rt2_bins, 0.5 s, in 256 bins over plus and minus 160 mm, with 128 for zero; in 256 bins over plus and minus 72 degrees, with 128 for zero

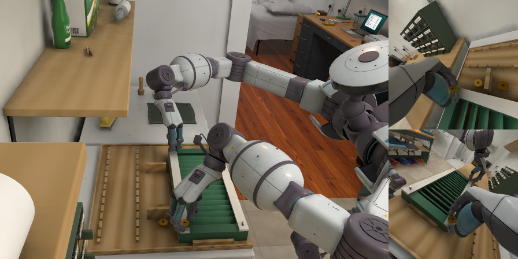R 745 -170 80, -2 5 -100, -18 98 5, 22, tips 21 36 153, 34 79 155, 9 79 155. L 740 239 80, 3 4 -100, -74 -67 -5, 24, tips 22 -38 153, 34 -80 155, 9 -85 155. Base. Camera 873 1059 825, -14 -87 -48, -99 12 7

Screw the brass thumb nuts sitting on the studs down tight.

0 127 129 129 127 128 76 246 129 135 126 127 124 126 128 125 127 128 130 129 128 128 78 249 129 116 124 127 135 126 128 135 125 128 128 128
